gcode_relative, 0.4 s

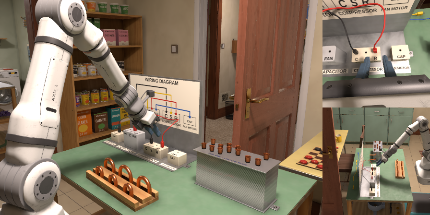R 600 159 944, 64 3 -77, 5 -100 0, 29. Base. Camera -118 -631 1296, 67 70 -23, 72 -69 -1

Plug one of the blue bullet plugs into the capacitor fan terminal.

G91 G1 X0.8 Y-5.2 Z22.1 A-0.3 B6.2 C1.3 S29.2
